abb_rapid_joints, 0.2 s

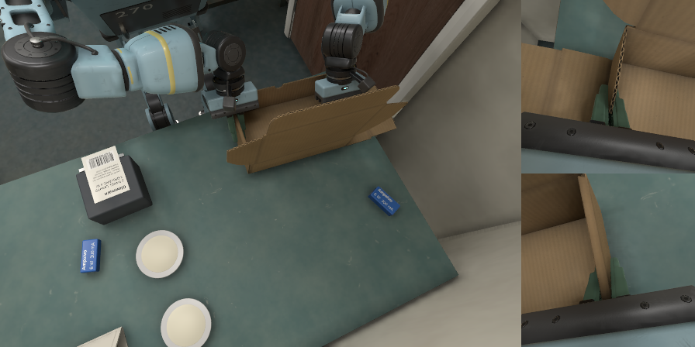R joints 137 -2 -106 100 -108 82 -70, 497 67 39, 50 -7 -86, -10 -99 2, 9. L joints 121 69 -94 119 -119 61 -129, 558 322 23, 54 -8 -84, -11 -99 2, 3. Torso joints 304. Base. Camera 820 -53 738, -28 18 -94, 41 91 5
T_ROB_R: MoveAbsJ [137.3,-1.6,-105.9,100.0,-108.1,82.1,-69.6], vmax, fine, tool0;
T_ROB_R: g_MoveTo 9.1;
T_ROB_L: MoveAbsJ [120.6,69.3,-94.0,118.8,-118.6,60.8,-128.8], vmax, fine, tool0;
T_ROB_L: g_MoveTo 2.7;
Set_torso [304.0];
Set_base [0.0,0.0,0.0];

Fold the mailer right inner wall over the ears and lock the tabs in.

T_ROB_R: MoveAbsJ [137.5,-0.9,-105.5,101.2,-108.9,81.5,-68.7], vmax, fine, tool0;
T_ROB_R: g_MoveTo 6.5;
T_ROB_L: MoveAbsJ [119.0,69.5,-95.0,119.9,-123.8,59.5,-125.9], vmax, fine, tool0;
T_ROB_L: g_MoveTo 3.9;
Set_base [0.1,0.1,0.0];
